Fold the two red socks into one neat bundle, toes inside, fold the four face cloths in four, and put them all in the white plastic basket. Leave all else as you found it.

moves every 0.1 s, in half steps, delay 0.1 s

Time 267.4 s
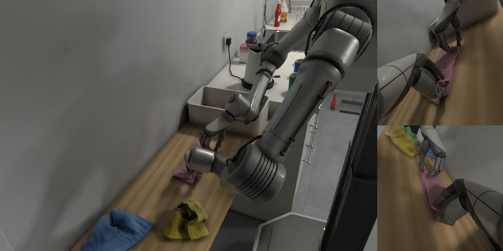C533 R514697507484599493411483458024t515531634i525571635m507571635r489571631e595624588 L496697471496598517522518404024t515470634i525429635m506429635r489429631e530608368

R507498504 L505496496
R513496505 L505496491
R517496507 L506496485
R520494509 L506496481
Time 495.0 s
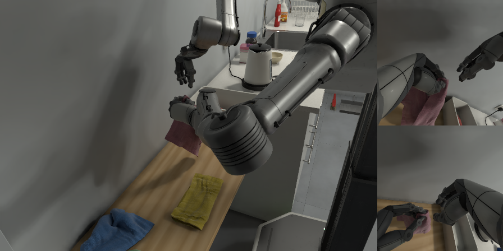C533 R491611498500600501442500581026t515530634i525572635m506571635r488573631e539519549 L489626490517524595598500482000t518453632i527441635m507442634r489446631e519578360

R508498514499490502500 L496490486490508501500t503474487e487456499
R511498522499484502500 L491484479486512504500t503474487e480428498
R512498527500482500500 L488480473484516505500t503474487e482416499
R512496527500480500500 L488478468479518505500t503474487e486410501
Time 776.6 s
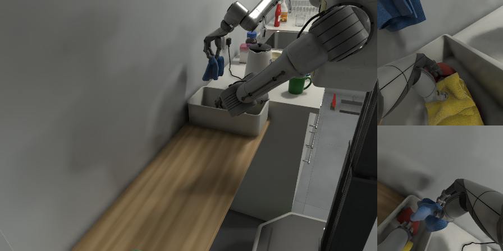C533 R522621588500600500409501541008t516537635i525561635m507561635r489555632e616550628 L538686576496598518588512454055t513482634i525413636m507410635r488412632e536618473

Rt503524491 L491496504501500503500t500498500i500505500m500505500r500505500e497490510
Rt503524491 L490498501501500503500t501497500i500505500m500505500
Rt503524491 L490496501501500503500t501497500i500504500m500505500r500503500
Rt503524491 L487496502t500494499i500504499m500502499r500505500
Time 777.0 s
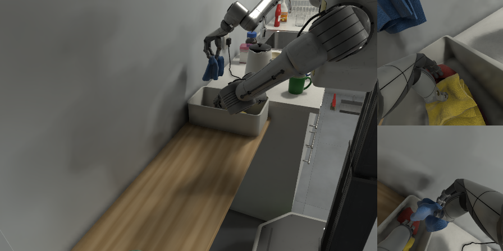C533 R522621588500600500409501541008t516537635i525561635m507561635r489555632e616550628 L536686578494598518588514454048t513482634i525418636m507416635r488417632e535617474

Rt503524491 L489498503504500502500t500501500i500502500m500501500r500501500
Rt503524491 L490498501t500498500i500502500m500503500r500502500
Rt503524491 L493498501501500503500t500494500i500504500m500502500r500503500
Rt503524491 Lt500499500i500501500m500501500r500501500
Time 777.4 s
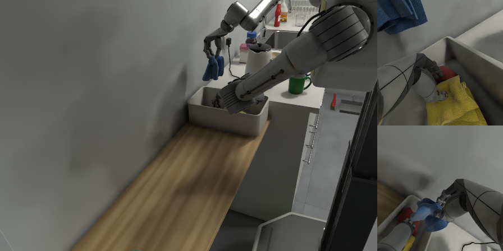C533 R522621588500600500409500541008t516537635i525561635m507561635r489555632e616550628 L534685579493598519588515454043t514480634i525421636m507419635r489420632e535617475

Rt503524491 Lt500499500i500501500m500501500
Rt503524491 L502498496i500499500
Rt503524491 Li500499500
Rt503524491 Lm500501500
Rt503524491 L502490496501500498500
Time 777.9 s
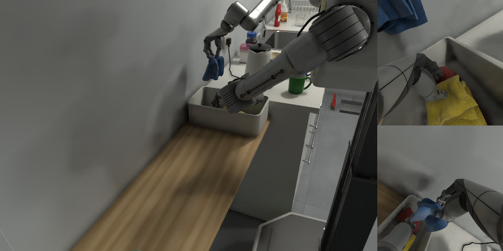C533 R522621588500600500409501541008t516537635i525561635m507561635r489555632e616550628 L533686579492598519588516454040t514478634i525422635m507421635r489421632e535617475

Rt503524491 L500482496500500496500
Rt503524491 L506472494497500494500e481478506
Rt503524491 L516468491494500490500e473466512
Rt503524491 L533468486493500487500e476470510
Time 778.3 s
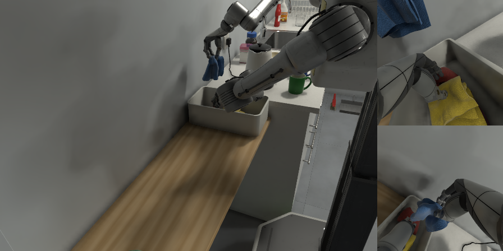C533 R521621588500600500409501541008t516537635i525561635m507561635r489555632e616550628 L535681578497598518588511454040t514478634i525421635m507421635r489421632e531613475

Rt503524491 L546476479491500484500e482478508
Rt503524491 L553484479492500482500e485476510
Rt503524491 L554492477491500484500e492484510
Rt503524491 L548502479492500486500e502498505
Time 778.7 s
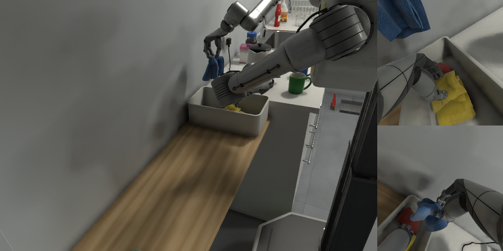C533 R522621588500600500409500541008t516537635i525561635m507561635r489555632e616550628 L545678574508599512589498454040t514478634i525421635m507421635r489421632e528609476

Rt503524491 L542512482493500487500e511510501
Rt503524491 L530520487496500491500e513512501
Rt503524491 L519526490497500494500e512510502
Rt503524491 L510526494
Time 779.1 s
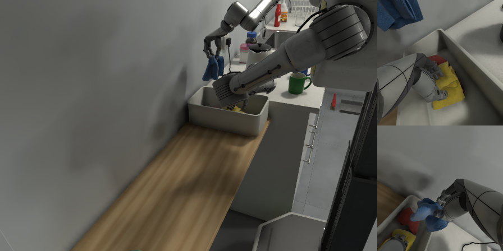C533 R522621588500600500409501541008t516537635i525561635m507561635r489555632e616550628 L552682571515599508588490454040t514478634i525421635m507421635r489421632e530611476

Rt503524491 L505524496
Rt503524491 L505518496
Rt503524491 L506514494
Rt503524491 L508506493
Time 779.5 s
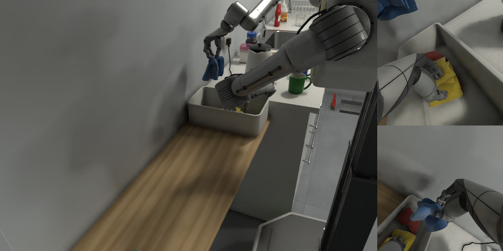C533 R521621588500600500409501541008t516537635i525561635m507561635r489555632e616550628 L553686571516598508588489455040t514478634i525421635m507421635r489421632e532613475

Rt503524491 L513504493
Rt503524491 L515502494
Rt503524491 L516502493
Rt503524491 L514502492
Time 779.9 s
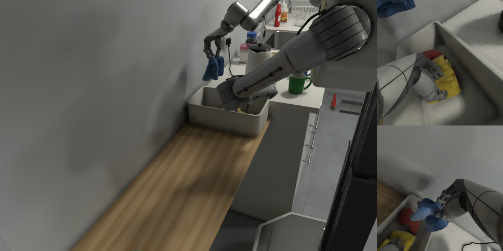C533 R522621588500600500409501541008t516537635i525561635m507561635r489555632e616550628 L555687570516598508588489454040t514478634i525421635m507421635r489420632e533615475

Rt503524491 L514502492e511512497
Rt503524491 L514502492e514514496
Rt503524491 L516502493
Rt503524491
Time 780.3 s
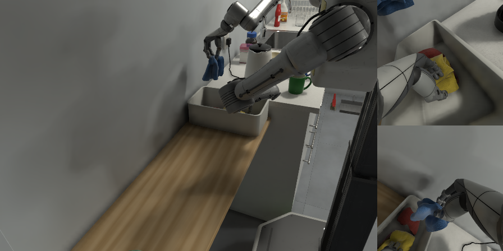C533 R521621588500600500409501541008t516537635i525561635m507561635r489555632e615550628 L558688568516598508588489454040t514478634i525421635m507421635r489420632e535617474

Rt503524491 L505500496
Rt503524491
Rt503524491
Rt503524491
Rt503524491
Rt503524491 Lt500497500i500503500m500502500r500503500
Rt503524491 L498502499498500499500t500496500m500501500r500506500
Rt503524491 L498506499499500497500t500499500i500501500r500501500
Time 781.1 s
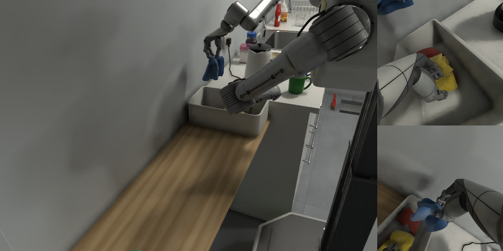C533 R522621588500600500409501541008t516537635i525561635m507561635r489555632e615550628 L559688568516598508588489454038t514476634i525423635m507422635r489422632e535617474

Rt503524491 L504506497t500498500i500501500m500501500r500501500
Rt503524491 L510504494t500500501r500499500
Rt503524491 L514504492t500499500
Rt503524491 L516504493t500498500i500503500m500502500r500502500
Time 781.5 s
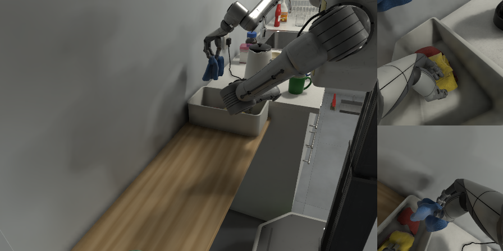C533 R521621588500600500409501541008t516537635i525561635m507561635r489555632e615550628 L559690568517598507588488455035t514475634i525424635m507423635r489424632e536618474

Rt503524491 L513506493t500496499i500502500m500501500r500504500
Rt503524491 L512506495t501492498i500504499m500502499r500505500
Rt503524491 L513504493t500499500i500501500m500502500r500501500
Rt503524491 L514504492t500498500i500502500m500501500r500502500
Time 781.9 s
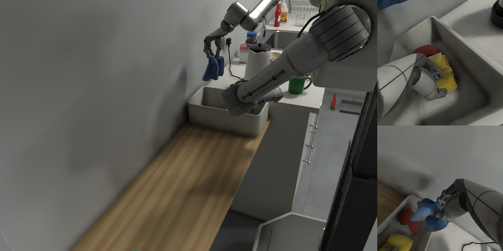C533 R522621588500600500409500541008t516537635i525561635m507561635r489555632e615550628 L562691567517598507588488455027t515469633i525427635m507425634r489427632e537619473

Rt503524491 L511504492t500496499i500504499m500501500r500503500
Rt503524491 L510504494t500502500i500499500m500501500r500499500
Rt503524491 Lm500501501r500497499
Rt503524491 Lt499505501
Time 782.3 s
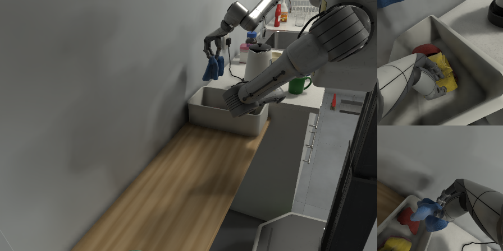C533 R522621588500600500409501541008t516537635i525561635m507561635r489555632e615550628 L564692566517598507588489454025t515469633i525428635m507426634r489428632e538620473

Rt503524491 Li500498501
Rt503524491 Li500498501r500498500
Rt503524491 L501498498498500499500
Rt503524491 L498490499497500496500r500498501
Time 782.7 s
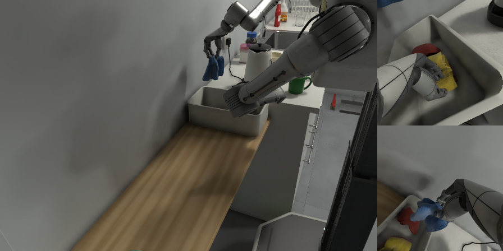C533 R522621588500600500409501541008t516537635i525561635m507561635r489555632e615550628 L564691566517598507588488455030t515473634i525427636m507426635r489426630e538620473

Rt503524491 L495480502496502495500e486484508
Rt503524491 L489474503i501498500e482482508
Rt503524491 L484470505500500500500e483482506
Rt503524491 L481474506i500499500r500501500
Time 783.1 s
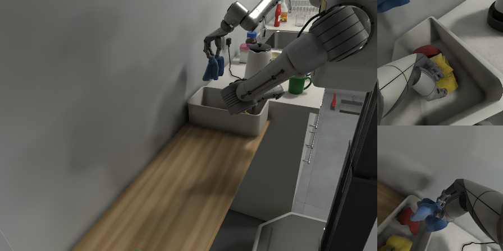C533 R521621588500600500409501541008t516537635i525561635m507561635r489555632e615550628 L562687567519598505588486454030t515473634i525425636m507427635r489424631e535617474

Rt503524491 L478482506503500504500i500501500
Rt503524491 L478496506503500504500
Rt503524491 L482506504503500504500
Rt503524491 L490512501
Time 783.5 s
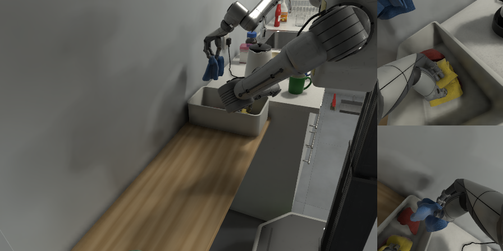C533 R522621588500600500409500541008t516537635i525561635m507561635r489555632e615550628 L557686569517598507588488454030t515473634i525426636m507427635r489425631e534616474

Rt503524491 L499512497
Rt503524491 L507508495498500499500
Rt503524491 L512504495499500497500
Rt503524491 L513502493498500495500
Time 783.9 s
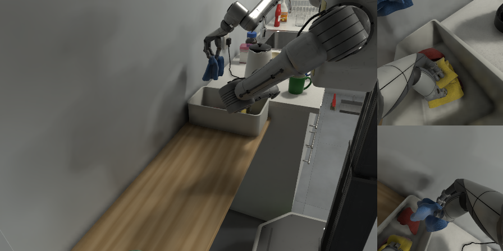C533 R522621588500600500409501541008t516537635i525561635m507561635r489555632e616550628 L558688569517598506588488454030t515473634i525426636m507427636r489425631e535617474

Rt503524491 L513502493
Rt503524491 L513502493497500496500m500499500
Rt503524491 L513502493497500496500
Rt503524491 L513500493498500495500
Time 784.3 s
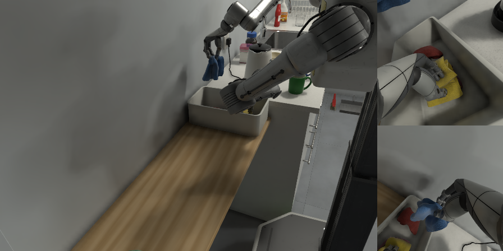C533 R521621588500600500409501541008t516537635i525561635m507561635r489555632e615550628 L560689568520598504588484454030t515473634i525426636m507426636r489425631e536618474

Rt503524491 L513500493498500495500r500501500
Rt503524491 L512502491497500496500i499500499
Rt503524491 L512504491497500496500e501498503
Rt503524491 L513502493498500495500
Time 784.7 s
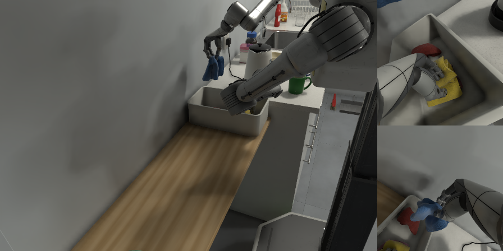C533 R522621588500600500409501541008t516537635i525561635m507561635r489555632e615550628 L563689567523597503587481455030t515473634i525426635m507426635r489426631e536618474

Rt503524491 L513502493498500495500i500501500
Rt503524491 L513502493498500495500m500501499
Rt503524491 L513502493497500496500
Rt503524491
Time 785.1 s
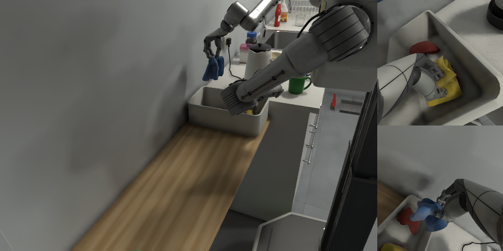C533 R521621588500600500409501541008t516537635i525561635m507561635r489555632e615550628 L565689566526597502586478455030t515473634i525427635m507427635r489426631e536618474

Rt503524491 Lm499500500
Rt503524491 Li500500501m499500501
Rt503524491
Rt503524491 Lm500500501
Rt503524491
Rt503524491 Lr500499500
Rt503524491
Rt503524491 L499502497
Rt503524491 L494504499502498501500i501499500
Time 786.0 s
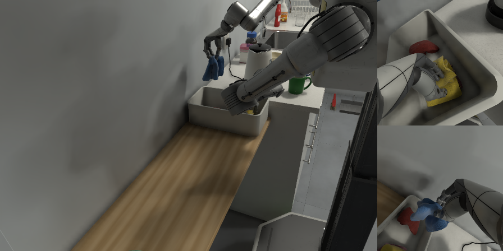C533 R522621588500600500409501541008t516537635i525561635m507561635r489555632e615550628 L565689566526597501586477455030t515473634i525427636m506427636r489426631e536618474

Rt503524491 L489506499504498502500
Rt503524491 L484504500504500505500m501499500
Rt503524491 L481502501i500498500
Rt503524491 L481502501503500504500m500498500
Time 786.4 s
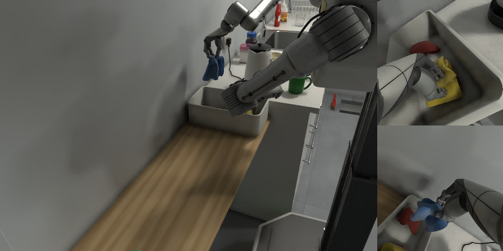C533 R522621588500600500409500541008t516537635i525561635m507561635r489555632e615550628 L563690566524597503587480455029t515473634i525428635m507428635r489427631e536618473

Rt503524491 L483504502503500504500m500497501
Rt503524491 L483502502503500504500i500497500
Rt503524491 L483502502503500504500m500497501r499498501
Rt503524491 L483502502502500505500
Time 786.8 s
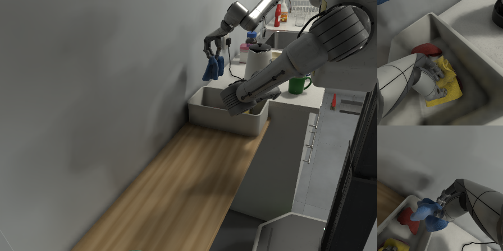C533 R522621588500600500409500541008t516537635i525561635m507561635r489555632e615550628 L560690567522598505587483454029t515473634i525427635m507427635r489427631e535618473

Rt503524491 L483502502502500505500e497492505
Rt503524491 L482502504503500504500e495492504
Rt503524491 L482502504503500504500r500498500e496496503
Rt503524491 L483502502503498504500i500498501e499498502
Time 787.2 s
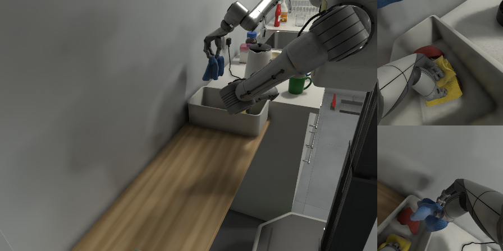C533 R522621588500600500409500541008t516537635i525561635m507561635r489555632e615550628 L556691569518598506588486454030t515473634i525426635m507426635r488426631e534617474

Rt503524491 L486500501504498505500
Rt503524491 L492492498504500505500
Rt503524491 L499484497502500505500m500498501
Rt503524491 L505476496503500506500r501499501
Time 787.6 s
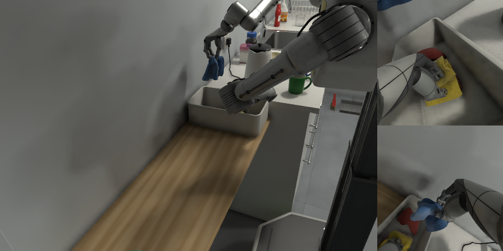C533 R522621588500600500409501541008t516537635i525561635m507561635r489555632e615550628 L554690569515598508588490454031t515473634i525425636m507426635r488425631e534617473

Rt503524491 L509474496505500507500
Rt503524491 L510476494503500506500i500501500m500500499r500501500
Rt503524491 L507482495503500504500m500501499
Rt503524491 L504488497m500502499
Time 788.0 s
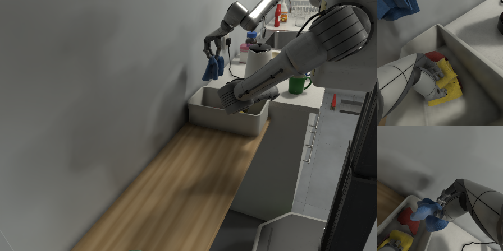C533 R521621588500600500409501541008t516537635i525561635m507561635r489555632e615550628 L555685569511599511589495454031t515473634i525425636m507425635r489425632e533617473

Rt503524491 Lm500501500
Rt503524491
Rt503524491
Rt503524491
Rt503524491
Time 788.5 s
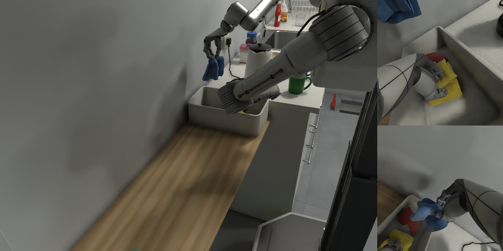C533 R522621588500600500409501541008t516537635i525561635m507561635r489555632e615550628 L555684569510599511589496454031t515473634i525426636m507426635r488425632e533616473

Rt503524491
Rt503524491 L498500499499500502500
Rt503524491 L496502500t500498500i500504499m500502500r500503500
Rt503524491 L495506502i500503499m500501500
Rt503524491 L496506500t501491498i499506498m500502499r500505500
Rt503524491 L496506500498500499500t500499500i500501500m500502500r500502500
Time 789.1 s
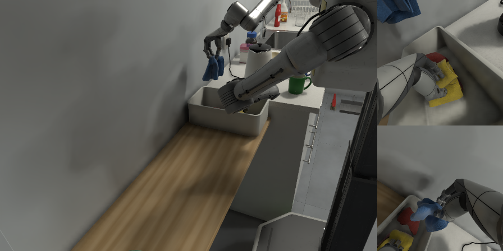C533 R522621588500600500409501541008t516537635i525561635m507561635r489555632e615550628 L554686569510599510589496454027t515471634i525429635m506427635r488428632e534617473

Rt503524491 L496506500t500498501i500502501m500504501r500502500
Rt503524491 L498506499t500493499i500503500m500502500e499494506
Rt503524491 L502504496t500501500i500499500m500501500
Rt503524491 L506502497501500498500t500501500i500500501m500501500
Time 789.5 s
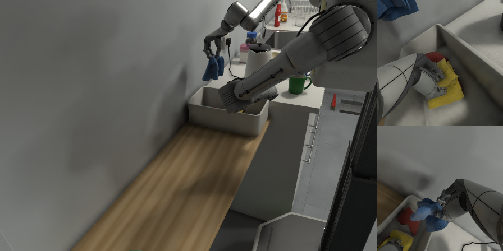C533 R522621588500600500409501541008t516537635i525561635m507561635r489555632e615550628 L553687570510599510589495454017t516465634i525432635m506430635r488430632e533616474

Rt503524491 L510502494499502497500i500499501
Rt503524491 L514502492i500501500
Rt503524491 L514502492499500497500
Rt503524491 L513502493
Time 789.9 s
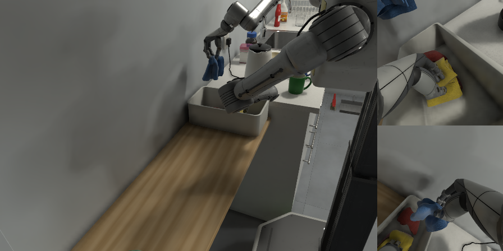C533 R521621588500600500409501541008t516537635i525561635m507561635r489555632e615550628 L555688569511599509588494454020t516468634i525431636m506431636r488430632e534617474

Rt503524491 L510502494497500496500
Rt503524491 L510502494497500496500
Rt503524491 L510502494498500495500
Rt503524491 L513502493498500495500
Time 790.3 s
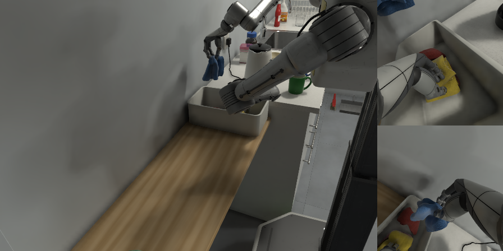C533 R522621588500600500409501541008t516537635i525561635m507561635r489555632e616550628 L557689568514599508588491454021t515468634i525431635m506431636r488430632e535617474

Rt503524491 L511502492497500496500
Rt503524491 L510502494497500496500
Rt503524491 L510504494497500496500
Rt503524491 L510504494497500496500
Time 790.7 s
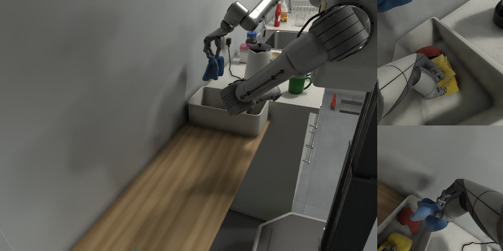C533 R522621588500600500409501541008t516537635i525561635m507561635r489555632e615550628 L559690567517598506588487454021t515468634i525431635m506431636r488430632e535618473

Rt503524491 L510502494498500495500
Rt503524491 L510502494498500495500
Rt503524491 L511504492498500495500r500501500
Rt503524491 L511504492497500494500
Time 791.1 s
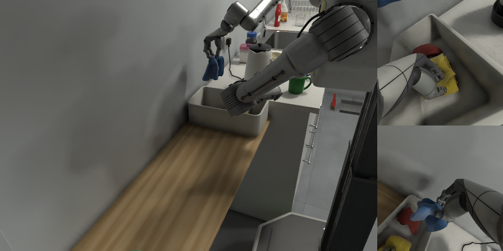C533 R522621588500600500409501541008t516537635i525561635m507561635r489555632e615550628 L561690566521598505587484454021t515468634i525431635m506431636r488430632e536619473

Rt503524491 L508504493
Rt503524491 L506502497497500496500
Rt503524491 L506502497
Rt503524491
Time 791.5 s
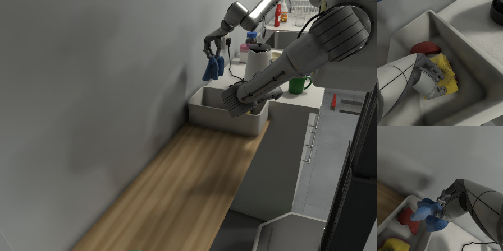C533 R522621588500600500409501541008t516537635i525561635m507561635r489555632e615550628 L563691566524597503587480455020t515468634i525431635m506431635r489431631e536619473

Rt503524491 Lr500500499
Rt503524491 Lm500500499
Rt503524491
Rt503524491
Rt503524491 L502500496499500497500
Rt503524491 L503500495498500495500i501500501m500500501r501500501
